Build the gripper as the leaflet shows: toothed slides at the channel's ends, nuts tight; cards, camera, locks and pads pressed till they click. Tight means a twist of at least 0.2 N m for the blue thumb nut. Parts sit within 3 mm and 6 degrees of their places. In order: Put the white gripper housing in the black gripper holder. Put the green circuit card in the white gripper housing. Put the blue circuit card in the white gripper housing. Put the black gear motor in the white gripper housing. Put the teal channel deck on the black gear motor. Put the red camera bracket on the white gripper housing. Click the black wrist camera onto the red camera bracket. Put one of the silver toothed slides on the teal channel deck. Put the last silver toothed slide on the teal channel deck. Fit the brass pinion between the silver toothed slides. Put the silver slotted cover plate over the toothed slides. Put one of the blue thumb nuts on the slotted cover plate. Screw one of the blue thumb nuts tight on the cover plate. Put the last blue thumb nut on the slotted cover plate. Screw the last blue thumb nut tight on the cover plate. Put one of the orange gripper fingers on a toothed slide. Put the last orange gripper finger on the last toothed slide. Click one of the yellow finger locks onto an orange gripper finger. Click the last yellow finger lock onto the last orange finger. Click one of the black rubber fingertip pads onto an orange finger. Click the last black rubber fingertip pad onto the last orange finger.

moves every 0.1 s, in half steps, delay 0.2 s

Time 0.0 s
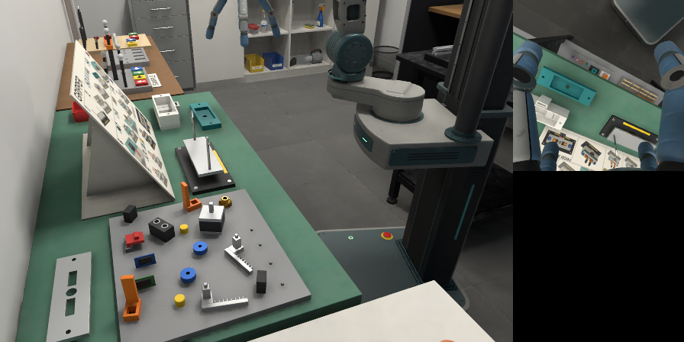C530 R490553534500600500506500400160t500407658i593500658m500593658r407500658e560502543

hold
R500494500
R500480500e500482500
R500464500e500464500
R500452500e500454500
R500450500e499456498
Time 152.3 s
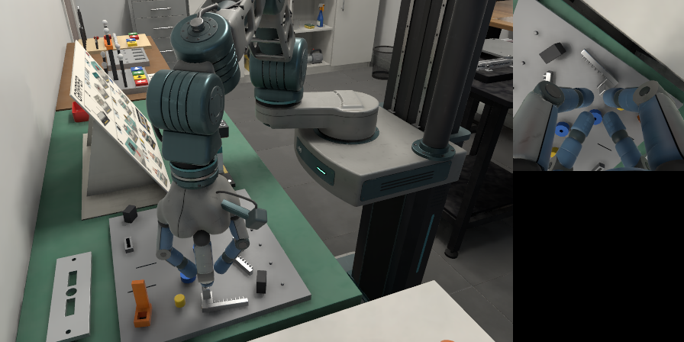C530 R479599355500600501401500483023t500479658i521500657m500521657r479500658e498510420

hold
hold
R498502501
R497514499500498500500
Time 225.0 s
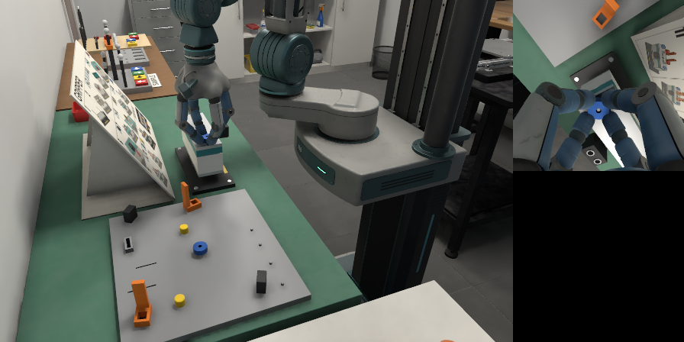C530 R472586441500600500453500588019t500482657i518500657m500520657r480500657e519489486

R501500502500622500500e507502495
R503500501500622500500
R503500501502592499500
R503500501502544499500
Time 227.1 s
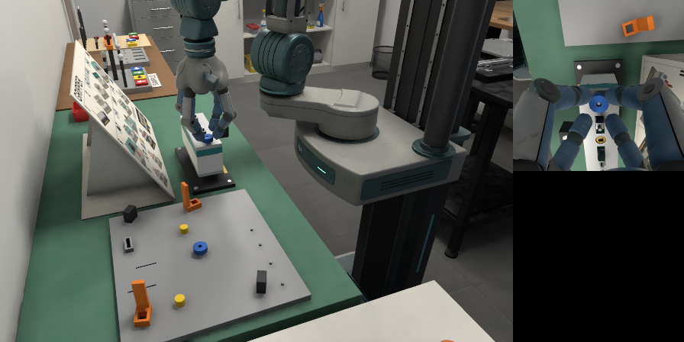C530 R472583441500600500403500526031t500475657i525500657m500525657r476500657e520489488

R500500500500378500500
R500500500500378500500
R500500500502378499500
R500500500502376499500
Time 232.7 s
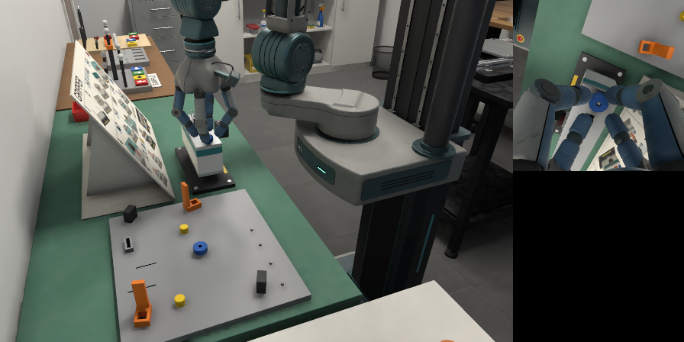C530 R472583441500600500402500480031t500475658i525500658m500525658r475500658e520489488

R500500500499378498500
R500500500499378498500
R500500500500378500500
R500500500500376500500
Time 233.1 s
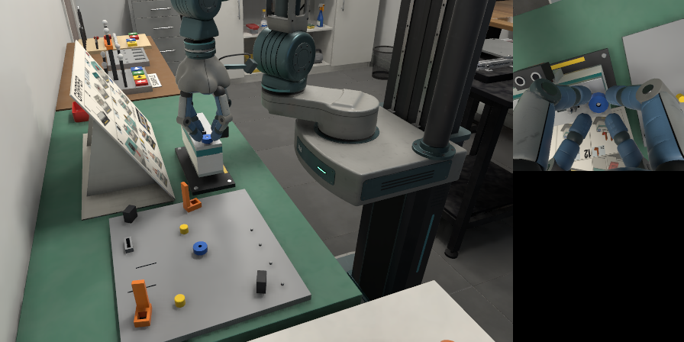C530 R472583441500600500453500412031t500475658i525500658m500525658r475500658e519489488

R500500500500376500500
R500500500500378500500
R500506500500378500500
R500510500500378500500t500506500i495500500m500494500r506500500
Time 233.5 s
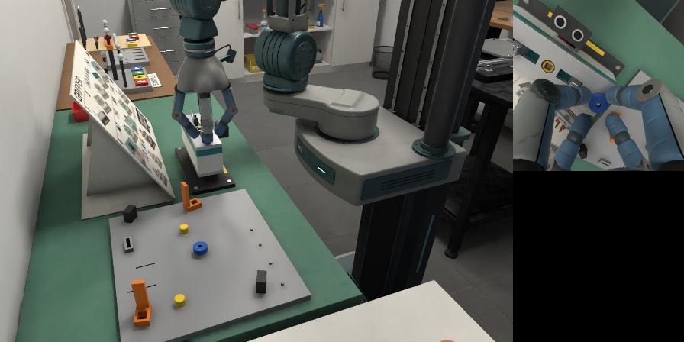C530 R472583441500600500530500404031t500475658i525500658m500525658r475500658e518489489

R500514500500378500500
R500514500500394500500t500506500i494500500m500494500r506500500
R500510500500476500500t500503499i497500499m500496499r504500499
R502506499501566502500t500509495i487500494m500486493r513500493
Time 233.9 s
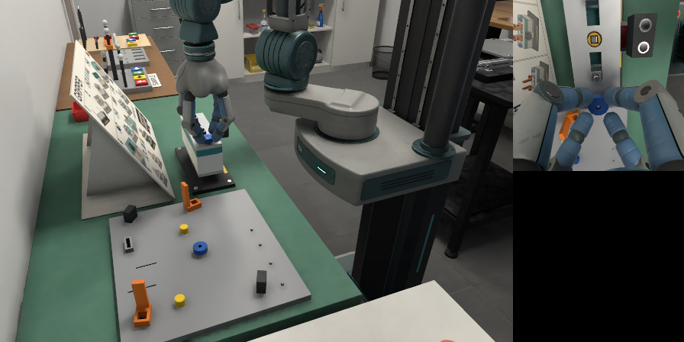C530 R472585441500600500596500472022t500480658i521500658m500521658r479500658e517489488

R502504499501614502500t500515492i479500488m500477487r522500487
R500502500500624500500t500515492i478500488m500477487r522500487
R500500500500624500500t500516491i477500486m500476485r524500486e497500503
R500500500500622500500t500517490i475500485m500474484r525500485
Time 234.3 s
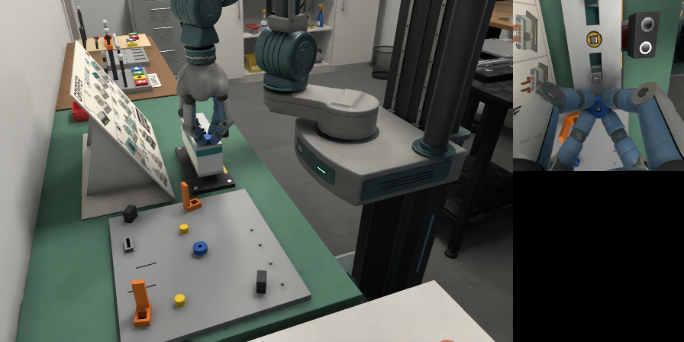C530 R472586441500600501575501433018t500481657i519500657m500519657r481500657e517489487

R501500502498622501500r526500485
R500500500500624500500i475500485m500473484
R500500500500624500500r526500484
R500500500500622500500
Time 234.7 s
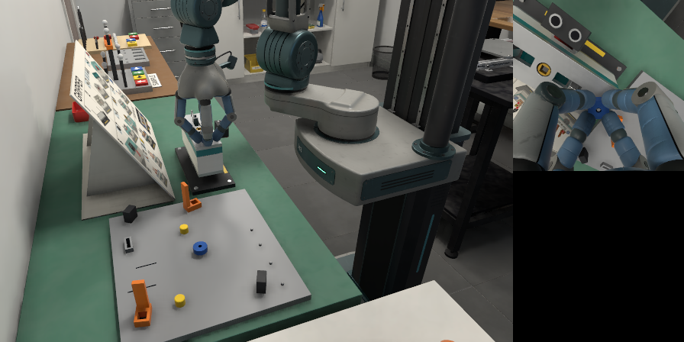C530 R472586441500600500495500400018t500482656i519500657m500519657r482500657e517489488

R500500500500622500500
R500500500500624500500
R500500500500624500500
R500500500500622500500
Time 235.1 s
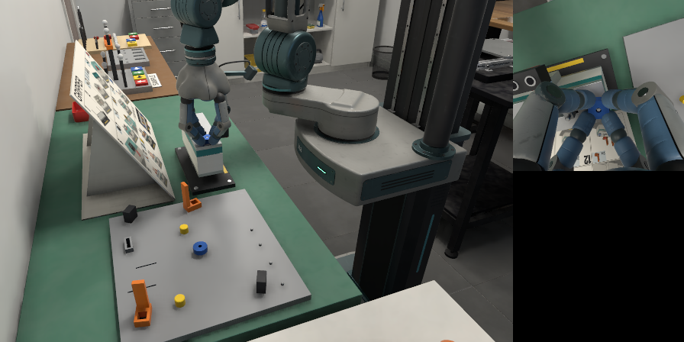C530 R472586441500600500419500441018t500482656i519500657m500519657r482500657e518489487

R500500500500622500500
R500500500500622500500e501500502
R500500500500624500500
R500500500500624500500
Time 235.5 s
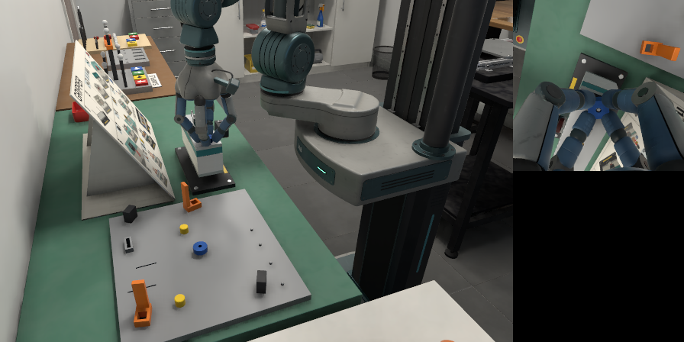C530 R472586441500600500403500526018t500482656i519500657m500519657r482500657e518489487

R500500500500622500500
R500500500501622502500
R500500500501624502500
R500500500500624500500
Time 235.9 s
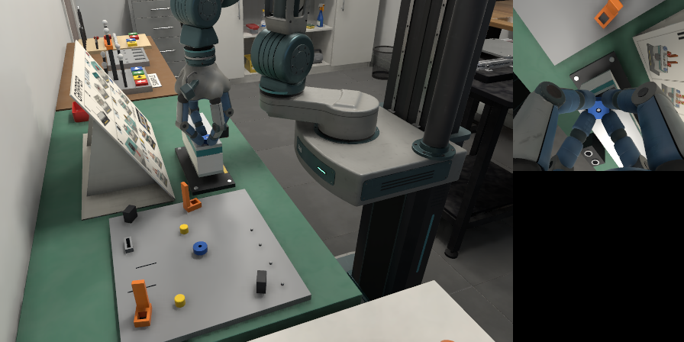C530 R472586441500600500459500591018t500482656i519500657m500518657r482500657e519489486

R500500500500622500500e505500496
R501500502500614500500
R501500502500572500500
R500500500500528500500
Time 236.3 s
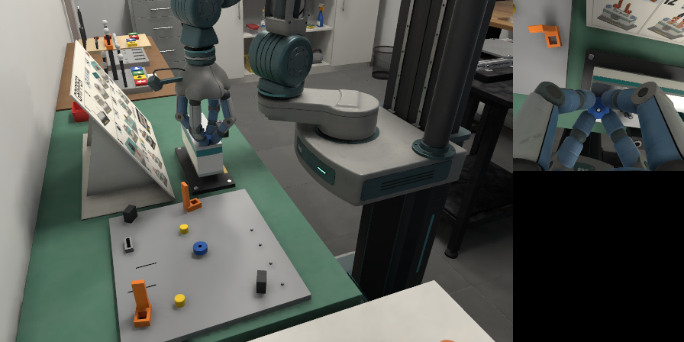C530 R472586441500600500545500589018t500482656i519500657m500519657r482500657e521490484

hold
Rt500512495i482500490m500480489r519500490
Rt500511495m500481489r518500490
R500496500t500506497i491500495m500490495r509500495
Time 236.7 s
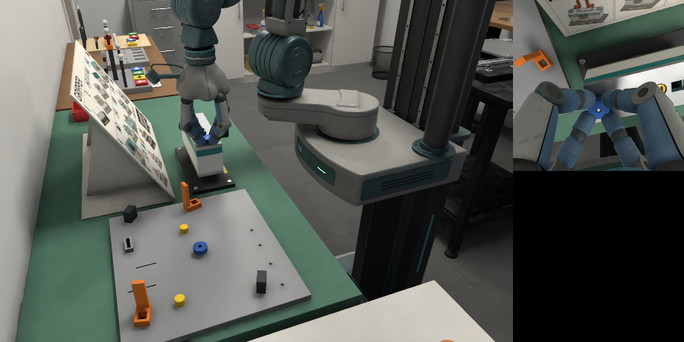C530 R472586441500600500564500577018t500482656i519500657m500519657r482500657e521490484

R500490500t500500499i499500500m500499500r501500500
R500486500500474500500t500498500i502500500m500502500r498500500
R500480500500428500500t500497500i503500500m500504500r497500500
R500484500500392500500m500503499
R500494500500378500500t500498500i503500500m500503500r497500500
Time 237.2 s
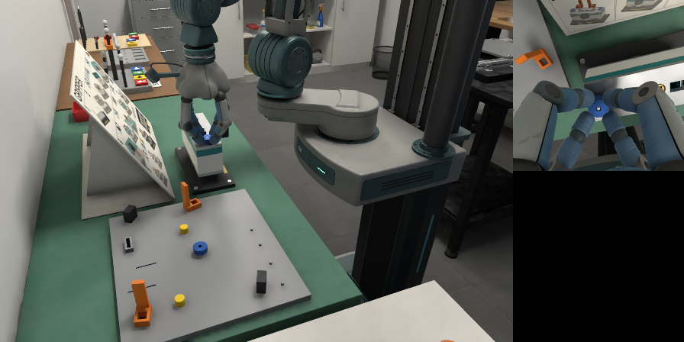C530 R472584441500600500553500585022t500480657i520500657m500520658r480500657e522490485

R500500500500378500500t500498500m500502500r497500500
R500500500500378500500i502500500m500502500
R500500500499378498500
R500500500499376498500t500499500
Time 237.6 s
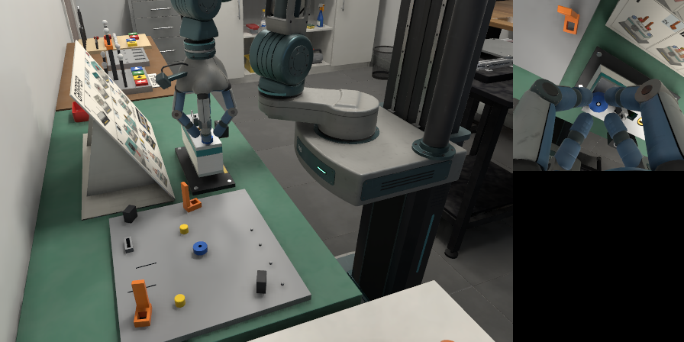C530 R472583441500600501469499595028t500477657i523500657m500524657r476500657e521490487

R500500500500378500500
R500500500500378500500
R500500500500378500500
R500500500500378500500
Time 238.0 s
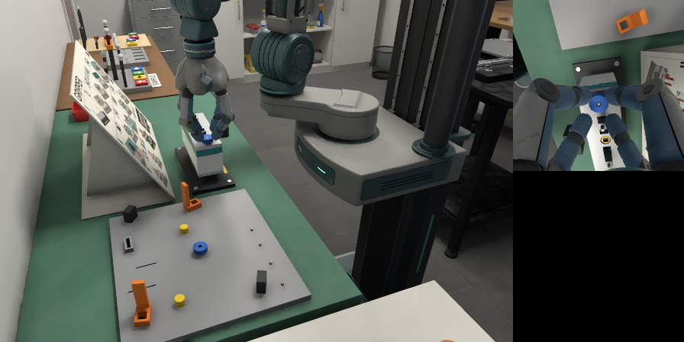C530 R472583441500600500411500546030t500475657i524500657m500525657r475500657e520489487

R500500500500378500500
R500500500502378499500
R500500500502378499500
R500500500500378500500
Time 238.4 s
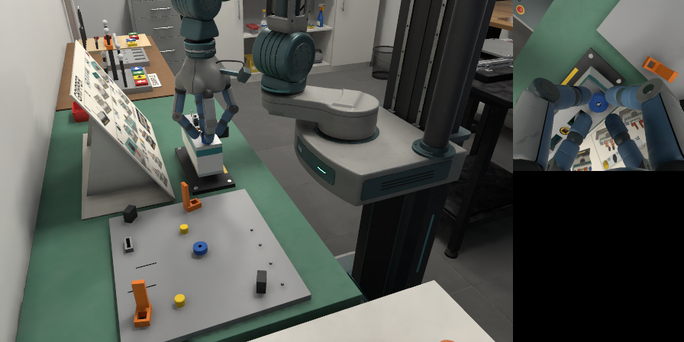C530 R472583441500600500408500460030t500475657i524500657m500525657r475500657e519489488

R500500500499378498500
R500500500500378500500
R500500500500378500500
R500498500500378500500
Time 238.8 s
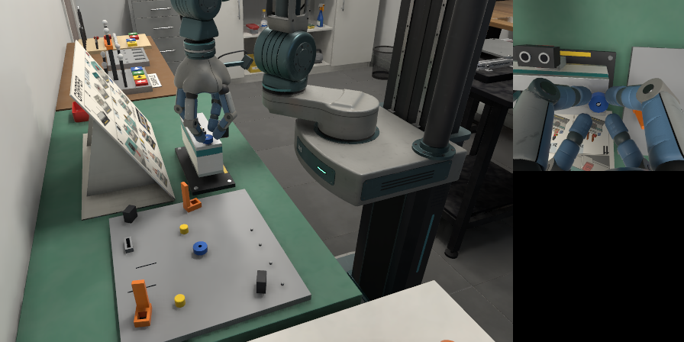C530 R472583441500600500484500401030t500475657i524500657m500525657r475500657e518489489

R500502500500378500500
R500508500500378500500
R501514502500378500500t500503500i496500500m500496500r504500500
R501516502500378500500
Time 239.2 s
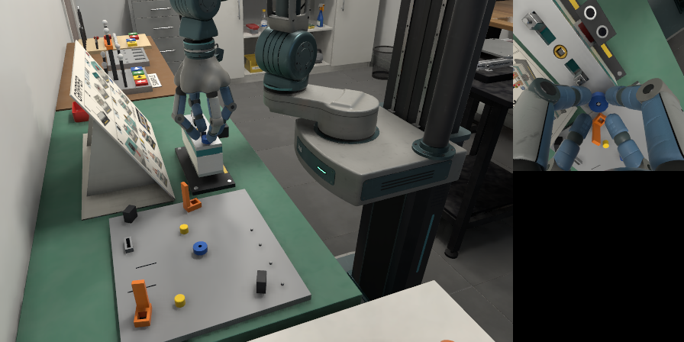C530 R472583441500600500558500418030t500475657i524500657m500525657r475500657e518489489

R500514500t500503500i496500500m500496500r504500500
R502506499501524502500t500503500i496500500m500496500r499500500
R500502500501596502500t500503500i496500500m500496500r499500500
R500500500500620500500t500502499i496500498m500496498r506500498
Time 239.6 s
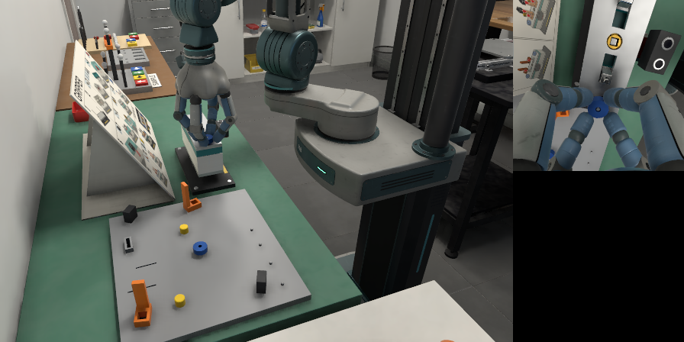C530 R472586441500600500598500478024t500478657i521500657m500521657r478500657e517489488

R500500500500624500500t500509495i485500492m500485492r517500492
R500500500500624500500t500515491i476500485m500475485r526500486e496500501
R500500500500622500500t500516491i474500484m500474484r527500484
R500498500500622500500r526500485
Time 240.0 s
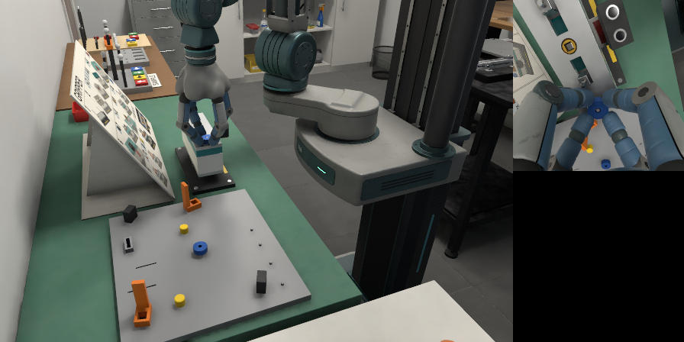C530 R472586441500600500557500418021t500480656i519500657m500520657r479500657e517489488

R500498500500622500500
R500498500500622500500
R500498500500624500500
R500498500500624500500
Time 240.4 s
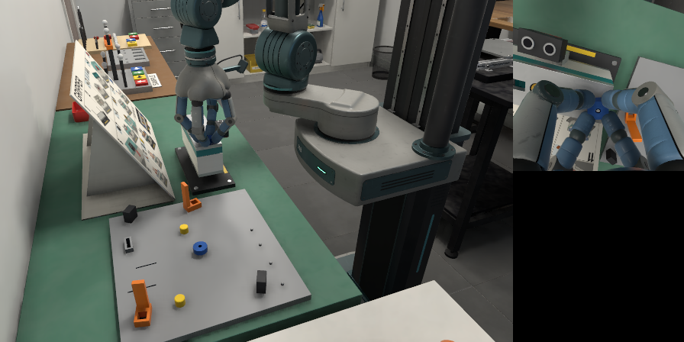C530 R472587441500600500472500404018t500481655i518500656m500519656r481500657e517489488

R501498502500622500500
R501498502500622500500
R501498502500622500500e499500503
R501498502500622500500
